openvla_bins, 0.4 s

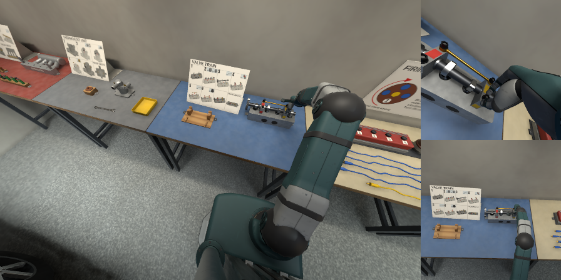R 490 -188 890, 1 52 85, 44 -77 47, 6, tips 16 31 125, 16 59 126, 7 45 70. Base. Camera 780, 0 -54 -84

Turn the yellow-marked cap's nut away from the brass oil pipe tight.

128 128 128 128 128 128 8 118 131 128 137 125 128 128 128 128 128 128 128
